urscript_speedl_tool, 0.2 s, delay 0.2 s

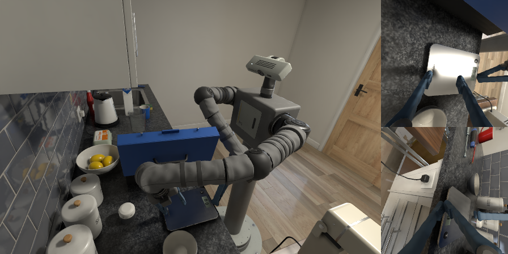R 155 697 561, -46 61 -65, -35 -79 -50, 0. L -29 650 499, 27 91 31, 88 -37 30, 66. Camera 1630, 3 49 87, 100 -6 0

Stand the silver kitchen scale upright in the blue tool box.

speedl(in_tool([0.000, 0.000, 0.000, 0.00, 0.00, 0.00]), a=5) # right
rq_move(255) # right
speedl(in_tool([-0.005, 0.006, 0.023, -0.04, -0.04, -0.02]), a=5) # left
rq_move(120) # left
